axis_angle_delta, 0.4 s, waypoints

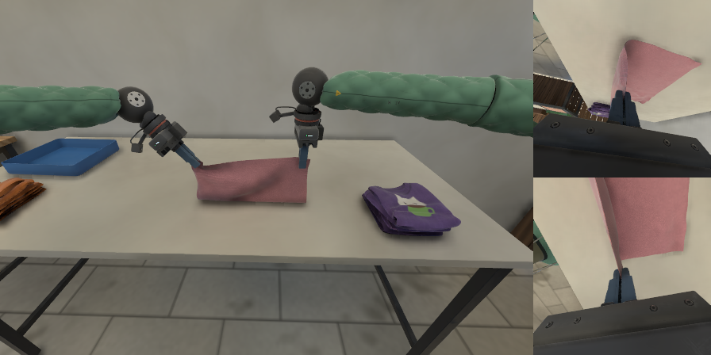R 701 -129 144, 0 0 -100, 100 -5 0, 2. L 717 185 144, -3 -62 -79, 100 -5 0, 2. Base. Camera 151 -3 442, 85 -3 -53, -4 -100 0

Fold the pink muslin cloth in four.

right position: 4.2 -0.5 -1.0; rotation: 0.01 1.00 -0.01 6.4; gripper: 0.0
left position: 4.2 -0.6 -0.8; rotation: 0.10 0.99 -0.03 6.3; gripper: 0.0
base: 0.0 0.0 0.0
